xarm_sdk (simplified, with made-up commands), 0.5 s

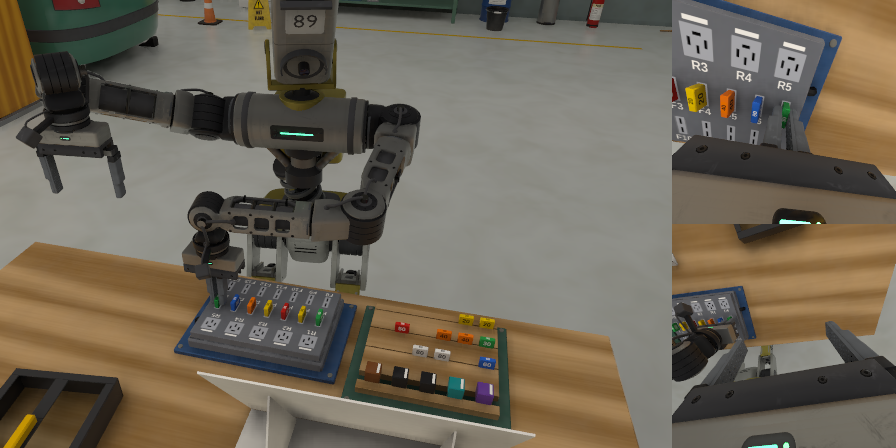R 399 -329 315, 0 0 -100, 0 -100 0, 110. L 373 -123 58, 0 -1 -100, -11 -99 0, 8. Base. Camera 1177 208 790, -83 -9 -55, -12 99 1
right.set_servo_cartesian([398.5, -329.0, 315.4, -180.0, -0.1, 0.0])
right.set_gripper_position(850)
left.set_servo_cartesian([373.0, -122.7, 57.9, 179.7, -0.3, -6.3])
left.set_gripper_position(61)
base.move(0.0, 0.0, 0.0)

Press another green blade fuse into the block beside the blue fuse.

right.set_servo_cartesian([399.8, -329.7, 315.0, -179.9, 0.0, -0.1])
left.set_servo_cartesian([373.1, -122.7, 57.9, 180.2, 0.0, -6.3])
left.set_gripper_position(193)
